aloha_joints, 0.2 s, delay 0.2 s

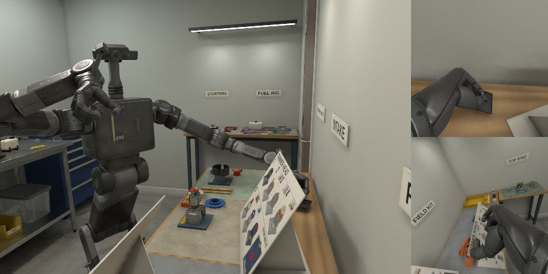R joints 108 59 -77 114 49 -93 135, 540 -301 1340, 77 28 -57, 34 -94 0, 29, tips 16 16 107, 16 77 108, 6 44 74, -9 41 66, -22 39 59. L joints 46 45 -43 47 96 -22 24, 668 443 929, 50 -61 -61, -78 -63 0, 0, tips 15 -38 124, 16 -53 125, 6 -44 65, -10 -42 58, -21 -41 52. Torso joints 383. Base. Camera 1175 -607 1420, -70 68 -20, 70 71 -3
[0.796, 0.793, -0.746, 0.828, 1.678, -0.393, 0.417, 0.00, 0.015, -0.038, 0.124, 0.016, -0.053, 0.125, 0.006, -0.044, 0.065, -0.010, -0.042, 0.058, -0.021, -0.041, 0.052, 1.876, 1.025, -1.345, 1.984, 0.848, -1.626, 2.355, 0.31, 0.016, 0.016, 0.107, 0.016, 0.077, 0.108, 0.006, 0.044, 0.074, -0.009, 0.041, 0.066, -0.022, 0.039, 0.059, 0.383, 0.000, 0.000, 0.000]

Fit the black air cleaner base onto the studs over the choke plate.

[0.644, 1.095, -0.849, 1.431, 0.988, -0.327, 1.389, 0.00, 0.016, -0.045, 0.122, 0.017, -0.047, 0.123, 0.006, -0.045, 0.065, -0.011, -0.042, 0.057, -0.021, -0.040, 0.053, 1.879, 1.024, -1.344, 1.980, 0.851, -1.627, 2.351, 0.31, 0.016, 0.016, 0.107, 0.016, 0.077, 0.108, 0.006, 0.043, 0.074, -0.009, 0.040, 0.065, -0.021, 0.039, 0.059, 0.381, 0.000, 0.000, 0.000]
